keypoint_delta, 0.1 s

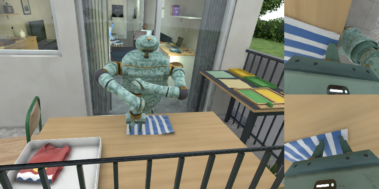R -16 657 872, -2 98 20, -100 -1 -5, 49. L -35 642 1053, -12 99 -1, -12 0 99, 0. Base. Camera 1461, 2 43 90, 100 -4 0

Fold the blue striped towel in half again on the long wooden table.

R499492500493499500507499500 L514492498501501500504501501 B500500500
